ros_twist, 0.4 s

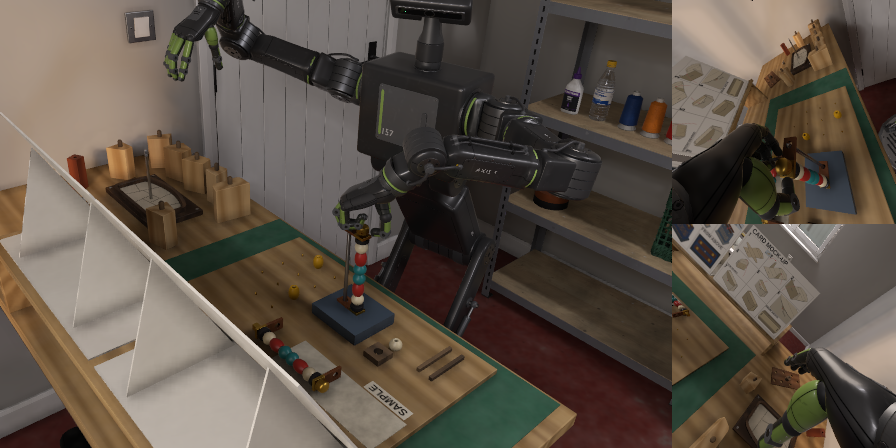R 417 -364 402, 0 0 -100, 100 0 0, 96, tips 15 -12 123, 21 106 124, 4 106 125, -13 107 122, -28 104 102. L 505 164 218, 0 1 -100, -27 96 1, 19, tips 17 -23 106, 17 -71 107, 6 -44 74, -10 -40 66, -21 -39 59. Base. Camera 1345 712 817, -70 -51 -50, -61 79 5

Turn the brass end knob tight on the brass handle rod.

right_twist: {linear: {x: 0.000, y: 0.000, z: 0.000}, angular: {x: 0.00, y: 0.00, z: 0.00}}
right_gripper: {position: 0.096}
right_thumb: {thumb_x: 0.000, thumb_y: 0.000, thumb_z: 0.000}
right_index: {index_x: 0.000, index_y: 0.000, index_z: 0.000}
right_middle: {middle_x: 0.000, middle_y: 0.000, middle_z: 0.000}
right_ring: {ring_x: 0.000, ring_y: 0.000, ring_z: 0.000}
right_little: {little_x: 0.000, little_y: 0.000, little_z: 0.000}
left_twist: {linear: {x: 0.001, y: 0.004, z: -0.001}, angular: {x: 0.00, y: -0.02, z: 1.68}}
left_gripper: {position: 0.019}
left_thumb: {thumb_x: 0.000, thumb_y: 0.000, thumb_z: 0.000}
left_index: {index_x: 0.000, index_y: 0.000, index_z: 0.000}
left_middle: {middle_x: 0.000, middle_y: 0.000, middle_z: 0.000}
left_ring: {ring_x: 0.000, ring_y: 0.000, ring_z: 0.000}
left_little: {little_x: 0.000, little_y: 0.000, little_z: 0.000}
cmd_vel: {linear: {x: 0.000, y: 0.000}, angular: {z: 0.000}}
